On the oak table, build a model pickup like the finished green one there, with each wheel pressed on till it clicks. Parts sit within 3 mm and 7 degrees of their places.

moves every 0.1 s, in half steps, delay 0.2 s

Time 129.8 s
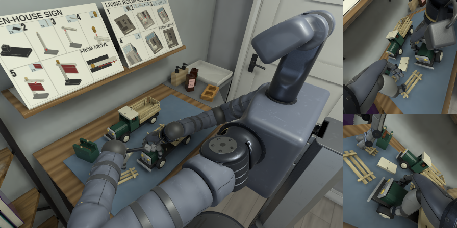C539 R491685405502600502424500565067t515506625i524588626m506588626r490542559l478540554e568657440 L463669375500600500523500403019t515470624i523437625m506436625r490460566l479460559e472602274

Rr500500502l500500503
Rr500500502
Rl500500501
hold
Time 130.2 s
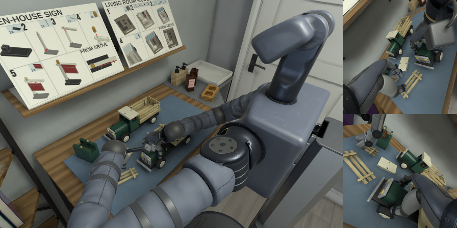C539 R491685405502600502424500565067t515506624i524588626m506588626r490541565l478539559e568657440 L463669375500600500523500403019t515470624i523437625m506436625r490460566l479460559e472602274

Lt500501501i501498501
Lt499510502i499487502m499508494
Lt499524502i497472502m499519476
Lt500535499i496465499m499518462
Lt501533497i494470496m501510460
Li494484496m501501474
Lm501500487
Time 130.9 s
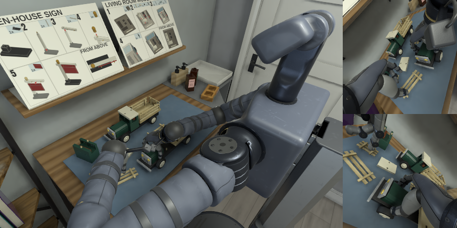C539 R491685405502600502424500565067t515506624i524588626m506588626r490541566l478539559e568657440 L463669375500600500523500403043t514491627i521411628m505454603r490460566l479460559e472602274

Lt500503499i498498499m500501494
hold
R500498500 L497502499500498500500t500492501i500508501
R500492500 L492506498500496500500t500485501i500512501
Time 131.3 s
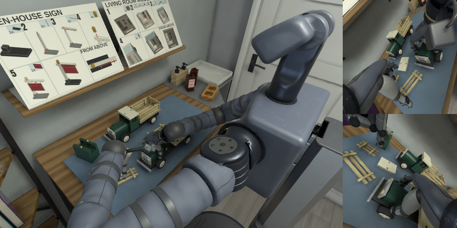C539 R491685405502600502424500565067t515506624i524588626m506588626r490541566l478539559e568657440 L463669375500600500523500403071t515512623i516395624m506456576r490460566l479460559e472602274

R500480500 L484516498500492500500t500491501i500512501
R498466501 L476526496500488500500t500494500
R499456510497500499500t500508500i499493500m500492500 L468536495500482500500t500497500
R499452527493500497500t500511500i499489500m500488500e492480522 L463544495500478500500t500493500i500501500
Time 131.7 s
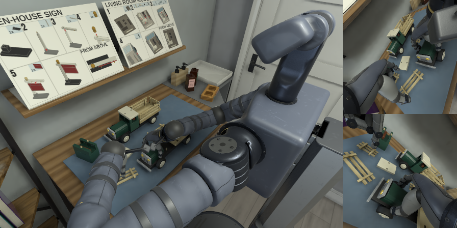C539 R491683405502600502424500565067t515506624i524588626m506588626r490541566l478539559e567657440 L461671375500600500526500403053t515500624i516408626m506456574r490460566l479460559e472602274

R499456550488500496500t500511500i500489500m500488500e505480537 L463548495500478500500t500498500i500499499
R498464575481498496500t500510500i500489500m500488500e516472558 L466550496500478500500e491508515
R500470593477498494500t500510500m500494500e525454584 L469548496501478502500i499499500
R502470603474498493500t500509500i500494500m500494500e531436596 L475544497501480502500
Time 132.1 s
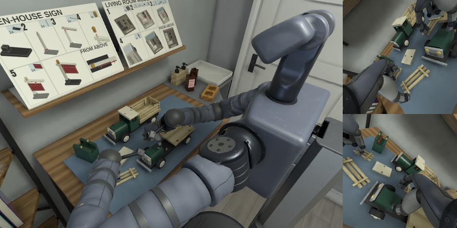C539 R490673411503600497424504565048t515515625i523578626m506578626r490541566l478539559e566653445 L454680374500600500540500408047t515496624i516410626m506456574r490460566l479460559e470605276

R504470605473500491500t500503500i500495500m500496500e535440584 L482536498500486500500
R504468602473500491500i500498500m500499500e535458561 L486524497498490501500
R505466599473498491500t500505499i500495499m500496499e530470543 L492512498
R505464597473498491500t500502500i500499500m500499500 L499504498500498500500
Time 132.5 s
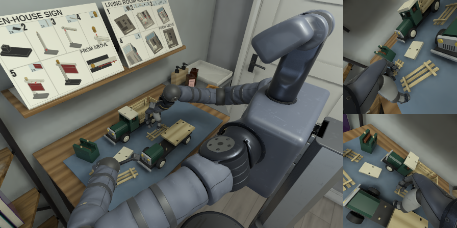C539 R491666434510597476424523561030t515524625i524569626m506569626r490541566l478539559e574640466 L448690373500600500553500415049t516497624i515409626m506456574r490460566l479460559e469608280

R497458588473500491500 L500500500
R483452570473500491500m500501500
R464450540474498493500
R444456503477498494500
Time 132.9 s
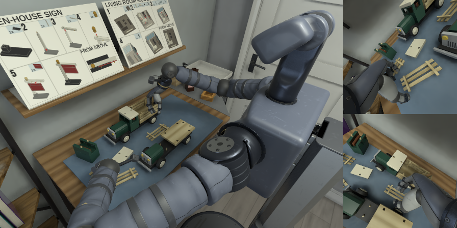C539 R491658451515590459425538555026t515526624i524567626m506567625r490541566l478539559e577635471 L447691373500600500555500416049t516497624i515409626m506456574r490460566l479460559e468608280

R431464471482500495500e431444478
R424476449488500496500e430446469
R425484443e431458456
R430490443
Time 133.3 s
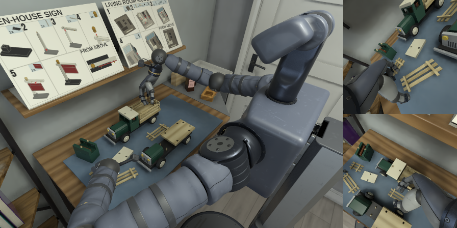C539 R480649453520580444427551546027t515526625i524568626m506568625r490541566l478539559e565625468 L447691373500600500554500416049t516497624i515409626m506456574r490460566l479460559e468608280

R442494451
R461498466
R479498483e484484486
hold
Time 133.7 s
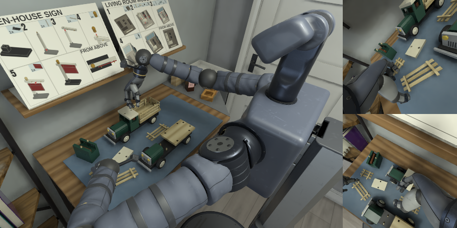C539 R465646441522579442428553545027t515526625i524568626m506568625r490541566l478539559e551617458 L447691373500600500554500416049t516497624i515409626m506456574r490460566l479460559e468608280

hold
R501500502
hold
L500502500
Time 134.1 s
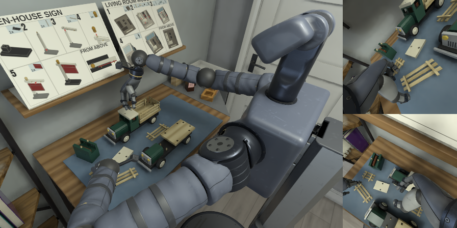C539 R463646439521579442428552545027t515526625i524568626m506568625r490541566l478539559e549615456 L447691373500600500554500416049t516497624i515409626m506456574r490460566l479460559e468608280

L500508500
L502516499
L503524501
L501528502
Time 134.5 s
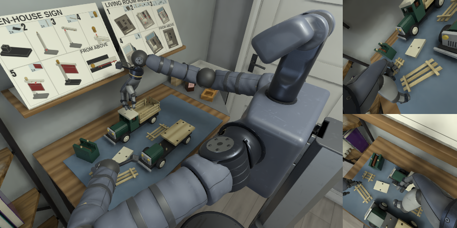C539 R462646439521579442428552545027t515526625i524568626m506568625r490541566l478539559e549615456 L447692373500600500554500416049t516497624i515409626m506456574r490460566l479460559e468608280

L500528500
L500522500t499497500i500503500
L500514500
L500506500i500503500
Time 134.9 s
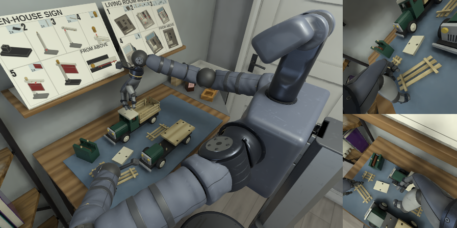C539 R463646439521579442428552545027t515526625i524568626m506568625r490541566l478539559e549615456 L447697373500600500554500416049t516497624i515409626m506456574r490460566l479460559e468611282

Lt500494500i500504500
Lt500499500i500501500
Lt501494500i501505500r500500499
Lt501488500i501512500m500500497r500500497l500500498
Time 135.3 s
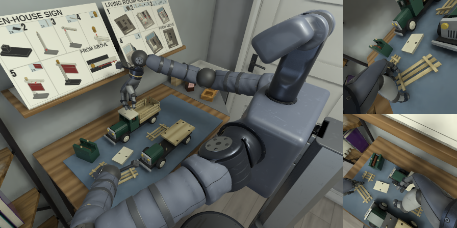C539 R463646439521579442428552545027t515526625i524568626m506568625r490541566l478539559e549615456 L447699373500600500554500416044t515494624i515412626m506456574r490460566l479460559e468612282

Lt501480498i502520498
Lt501478497i502522497m500500497r500500497l501500497
Lt501478496i502522496m501500497r500500497
Lt501478496m501500497r500500497l501499498
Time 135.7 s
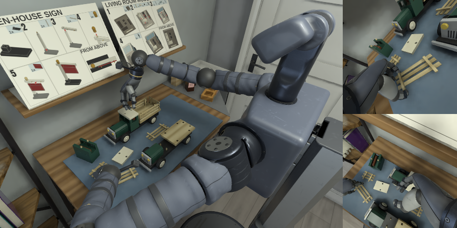C539 R463646439521579442428552545027t515526625i524568626m506568625r490541566l478539559e549615456 L447699373500600500554500416033t516486624i515418626m506456572r490460564l478460558e468611282

Lm500500497r500500497l500500498
Lm500500497r500500497l500500498
Lm500500497l500500498
hold
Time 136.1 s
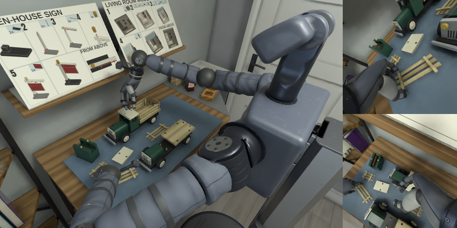C539 R463646439521579442428552545027t515526625i524568626m506568625r490541566l478539559e549615456 L447699373500600500554500416032t515485624i516419625m506456568r490460560l479460555e468612282

R501502502501502502500 L500496500t502479496m500500497r500499498l500499498
R504504502499506503500 L500490500
R506506506500508504500 L500478500
R507508507502510506500 L500464500501500502500m500499499r499499499l500499499
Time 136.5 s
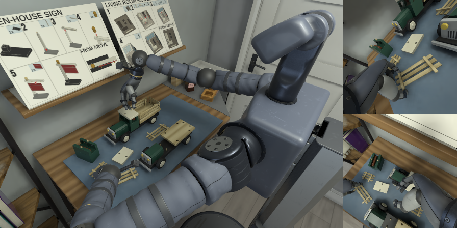C539 R463646439520579442428551546027t515526625i524568626m506568625r490541566l478539559e549615456 L447699373500600500554500416032t515485624i516419625m507456565r491460558l479459553e468611282

R508508505502510506500 L501446502503500505500
R506504501500508504500 L505432504507502507500
L507420507511502514500m500499499r500498499
R500500500 L507414510517502520500
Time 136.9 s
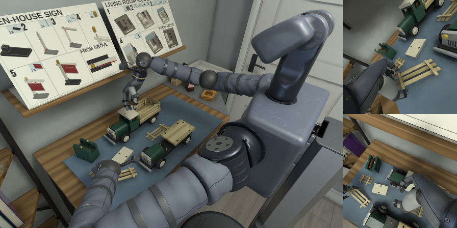C539 R464648440512580442429548552027t515526625i524568626m506568625r490541566l478539559e553619459 L447690373498600502554503416033t515485624i516419625m506455563r490459557l478458551e469609280

L509412518522504526500
L513412527523504528500
L515416538525504527500
L516422547525504527500
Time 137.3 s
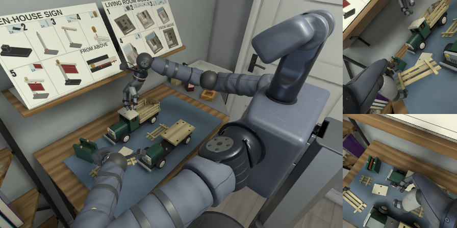C539 R464648440512580442429548552027t515526625i524568626m506568625r490541566l478539559e554620459 L448671377481597515550523417033t515485624i516419625m506455562r490457556l478458551e473604273

L518432557525504527500
L520444568526504529500e474520538
L523460576526504529500e468532557
L524472585526504529500
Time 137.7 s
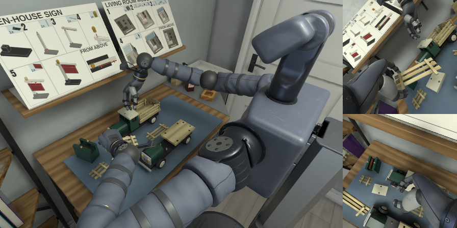C539 R464648440512580442429548552027t515526625i524568626m506568625r490541566l478539559e553620459 L451654388463587533541547422033t515485624i516419625m506455562r490457556l478458551e472604274

L523492587526504526500
L523506587526504526500
L521522580525504527500
L520530568522504524500e498566570
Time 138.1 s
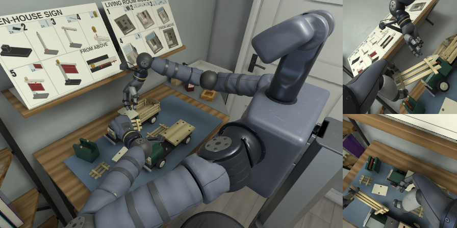C539 R464648440512580442429548552027t515526625i524568626m506568625r490541566l478539559e553620459 L455649407448570550527568432033t515485624i516419625m506455562r490457556l478458551e465614288

L516528547518502517500
L508520528512502511500
L505510511
L502502503t503478496
